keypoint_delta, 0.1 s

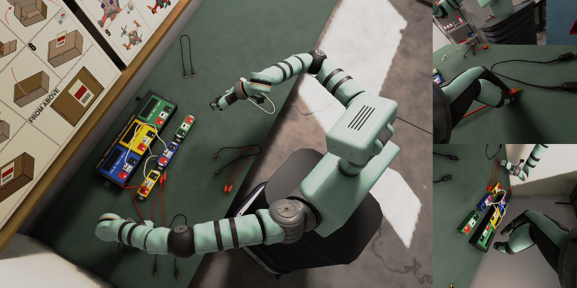R 83 1120 616, -47 77 44, -68 0 -73, 10, tips 12 23 105, 13 56 106, 6 36 62. L -135 1320 153, 21 93 -31, -83 0 -56, 1, tips 13 -29 105, 13 -50 105, 6 -37 57. Base. Camera 1333, 7 93 37, 100 -8 0

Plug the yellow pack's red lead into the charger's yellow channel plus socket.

R500500500503500503497500496t499500501i500500500m500500500 L500497500503500503496500497t501493498i501507498m500500499 B500500500
